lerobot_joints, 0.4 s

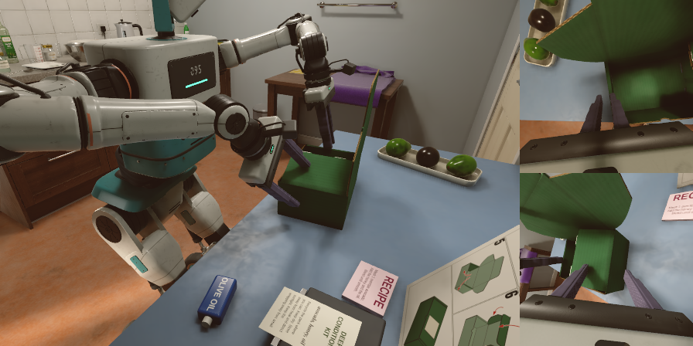R joints 108 62 -110 122 -82 38 -117, 465 -107 100, 34 61 -72, 1 -76 -65, 86. L joints 111 33 -102 107 -88 84 -108, 482 137 107, 25 7 -96, -1 -100 -8, 19. Torso joints 259. Base. Camera 611 -674 438, -34 81 -48, 92 39 1
{"right_j1.pos": 107.7, "right_j2.pos": 62.2, "right_j3.pos": -110.2, "right_j4.pos": 122.1, "right_j5.pos": -82.1, "right_j6.pos": 37.8, "right_j7.pos": -116.8, "right_grip.pos": 67, "left_j1.pos": 111.0, "left_j2.pos": 33.4, "left_j3.pos": -102.0, "left_j4.pos": 107.0, "left_j5.pos": -88.4, "left_j6.pos": 84.4, "left_j7.pos": -108.5, "left_grip.pos": 15, "t1.pos": 258.9, "forward.pos": 0.0, "left.pos": 0.0, "turn_left.pos": 0.0}

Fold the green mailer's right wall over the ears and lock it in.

{"right_j1.pos": 110.6, "right_j2.pos": 48.5, "right_j3.pos": -112.3, "right_j4.pos": 121.0, "right_j5.pos": -94.0, "right_j6.pos": 45.4, "right_j7.pos": -100.3, "right_grip.pos": 56, "left_j1.pos": 109.9, "left_j2.pos": 33.2, "left_j3.pos": -103.1, "left_j4.pos": 107.0, "left_j5.pos": -89.4, "left_j6.pos": 83.5, "left_j7.pos": -108.2, "left_grip.pos": 16, "t1.pos": 258.0, "forward.pos": 0.0, "left.pos": 0.1, "turn_left.pos": 0.0}
